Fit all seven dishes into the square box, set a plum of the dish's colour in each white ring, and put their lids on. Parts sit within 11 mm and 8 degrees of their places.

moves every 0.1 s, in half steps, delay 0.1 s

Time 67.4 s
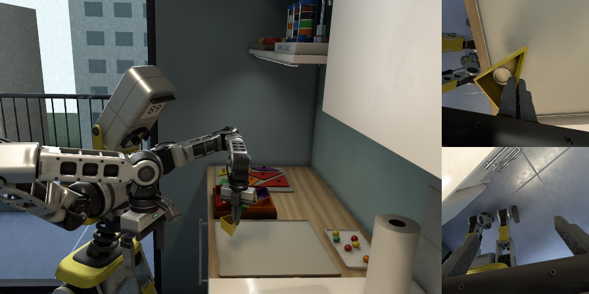C515 R460615429500600500461500408110e392552406 L514645535496600500595504469002e507589606

L498500562502538499500
L499500563500538500500
L497500564500538500500
L497500564502538499500
L497500564502538499500
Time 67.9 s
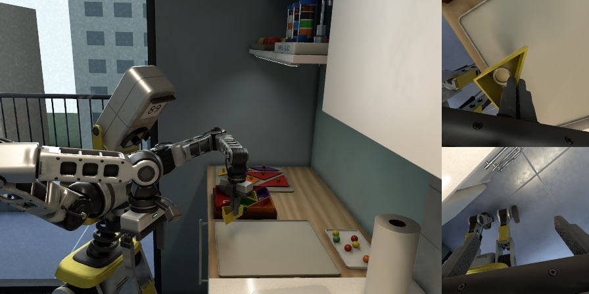C515 R460615429500600500461500408110e392552406 L513645552497600501578503438002e494594620

L497500564503538501500
L497502564503538501500
L497502564501538502500
L498504562500538500500
L499506563502538499500
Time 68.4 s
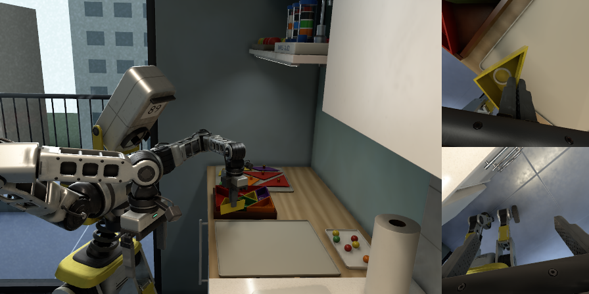C515 R460615429500600500461500408110e392552406 L512645570498600503551503414002e479600631

L497506564503538501500
L499508563503538501500e445520518
L498510562503538501500e448524513
L497514557503536501500
L497514550501532502500
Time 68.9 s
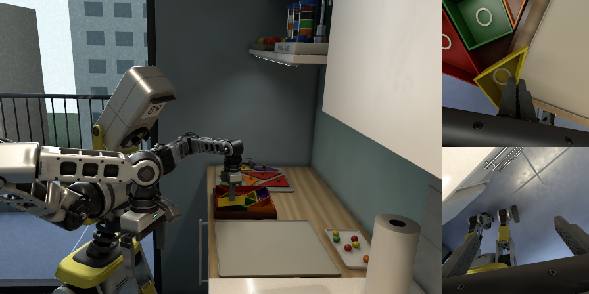C515 R460615429500600500461500408110e392552406 L512648587500600505518505402002e463605636

L498510530501518502500
hold
hold
hold
hold
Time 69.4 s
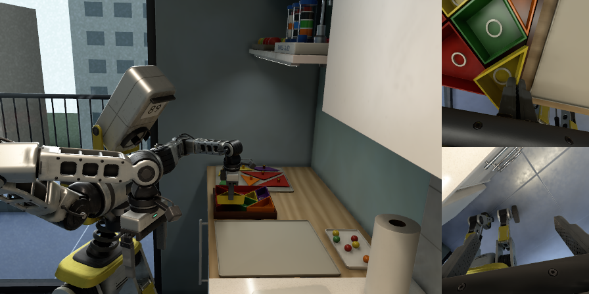C515 R460615429500600500461500408110e392552406 L511650594500600505503505400002e457607637

hold
L502512499500502500500
L502528499
L500542500
L498550501
L500540500
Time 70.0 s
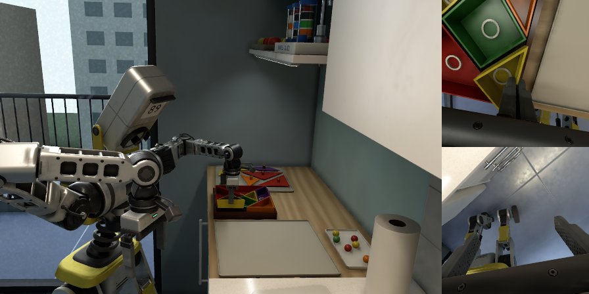C515 R460615429500600500461500408110e392552406 L512655594499600505502505400002e457606637

L500526500
L500514500e500504500
L500506500500500500512e502504499
Le502502499
hold
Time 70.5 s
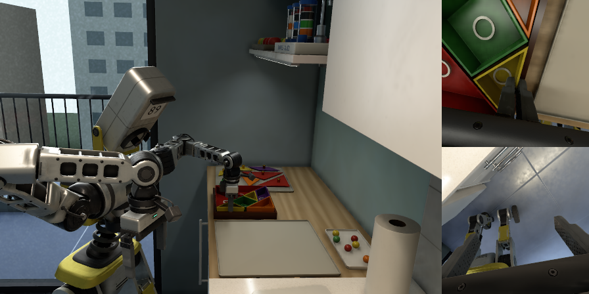C515 R460615429500600500461500408110e391552406 L511662594500600505502505400014e457606638

hold
hold
hold
L500474500
L500444500
L499420498
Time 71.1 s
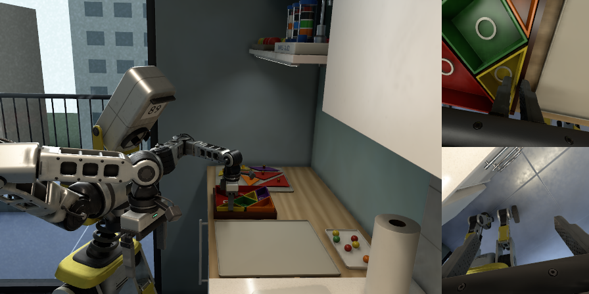C515 R460615429500600500461500408110e391552406 L512658594500600505502505400014e457606638

L499406498
L500400500
L502402499498500501500e527478497
L502420499e523476499
L499440498e521480496
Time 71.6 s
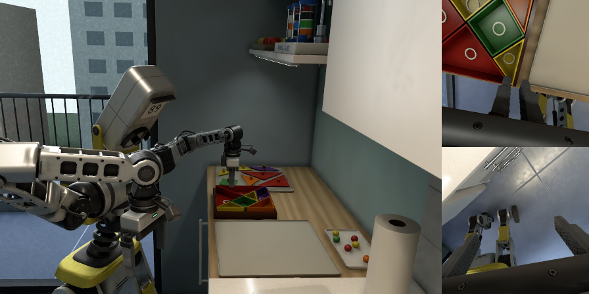C515 R460615429500600500461500408110e392551406 L512633594500600504502504400014e461604637

Re500500500 L499450498e512474497
Re500500500 L501450497e506460498
L499460484500500500500e511464495
L497468471e519472492
L496472465497500499500e521476491
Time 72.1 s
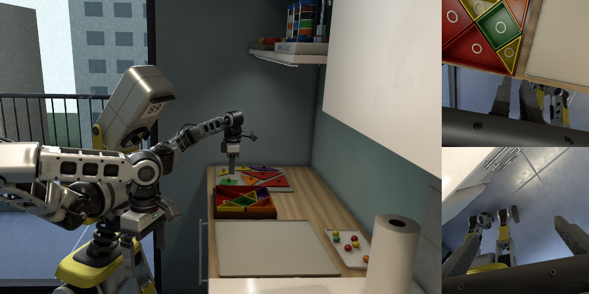C515 R460615429500600500461500408110e392552406 L511620591500600504502504400014e465596636

L496472465e521476491
L496478465e522478490
L496490465e525490491
L497496466e527496489
L497498466e519488492
